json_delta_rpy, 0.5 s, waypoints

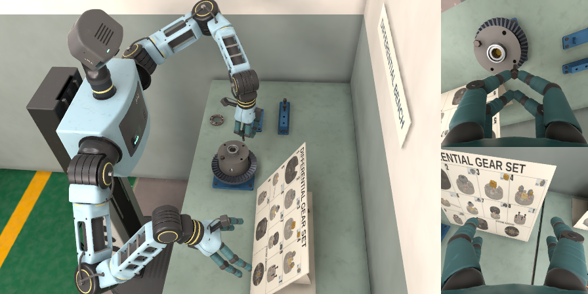R 469 -340 260, 69 19 -70, 27 -96 0, 112, tips 18 -66 131, 19 65 131, -19 65 132, -19 -66 131. L 446 115 201, 0 0 -100, 34 94 0, 7, tips 19 11 130, 19 -12 131, -19 -6 128, -19 4 128. Base. Camera 576 -836 1223, -16 64 -75, 99 14 -8

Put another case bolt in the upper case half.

{"right": {"position": {"x": -0.3, "y": 0.3, "z": 0.3}, "thumb": {"thumb_x": -0.1, "thumb_y": -0.2, "thumb_z": -0.1}, "index": {"index_x": 0.0, "index_y": -0.3, "index_z": 0.0}, "middle": {"middle_x": 0.0, "middle_y": -0.1, "middle_z": -0.1}, "ring": {"ring_x": 0.0, "ring_y": 0.2, "ring_z": 0.0}}, "left": {"position": {"x": -1.9, "y": 1.2, "z": -26.6}, "rotation": {"roll": 0.0, "pitch": 0.0, "yaw": -0.2}, "grip": 0.00, "thumb": {"thumb_x": 0.0, "thumb_y": -15.2, "thumb_z": -7.4}, "index": {"index_x": -1.0, "index_y": 24.0, "index_z": -13.0}, "middle": {"middle_x": 0.0, "middle_y": 15.6, "middle_z": -8.7}, "ring": {"ring_x": 0.0, "ring_y": -15.5, "ring_z": -9.3}}, "base": {"forward": 0.0, "left": -0.1, "turn_left": 0.0}}
